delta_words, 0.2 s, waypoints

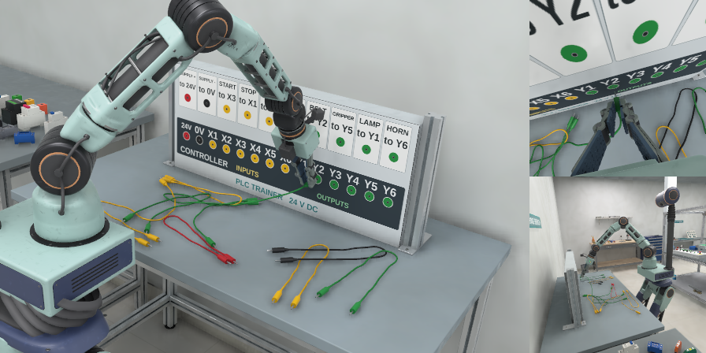R 149 661 1476, 29 86 41, 82 0 -58, 11. Base. Camera 796, 2 41 91, 100 -6 0

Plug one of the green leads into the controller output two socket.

R right 1 down 2 away 5 close 11 B500500500
